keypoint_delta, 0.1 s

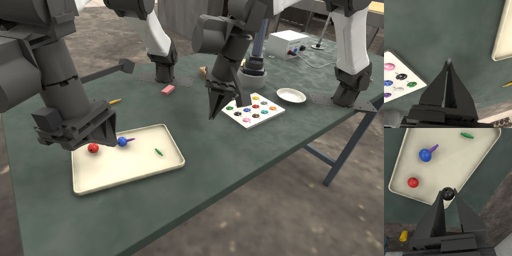R -141 299 334, 17 98 -6, 91 -18 -37, 22. L 71 329 477, -21 98 7, -98 -20 -4, 4. Camera 375, 4 61 79, 100 -6 0

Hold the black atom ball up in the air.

R513496526539494487519490495 L509489500476490507466493507
